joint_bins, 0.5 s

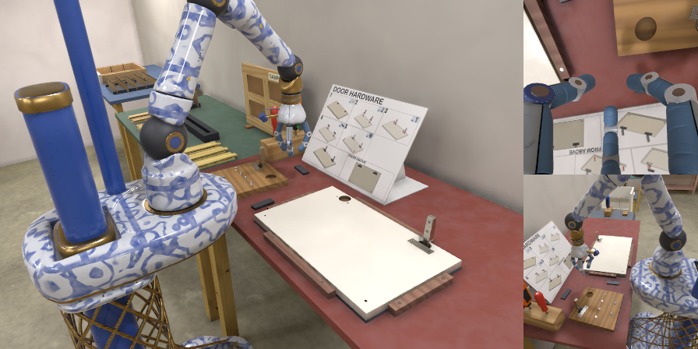R joints -11 24 0 111 1 46 -38, 469 82 132, -3 0 -100, 67 75 -1, 41, tips 0 -28 147, 25 14 146, -25 14 146. Torso joints 586. Base. Camera -160 -903 610, 42 80 -43, 87 -49 -8

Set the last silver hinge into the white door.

80 138 135 113 123 129 194 73 128 128 128 128 128 128 128 128 128 128 128 128 128
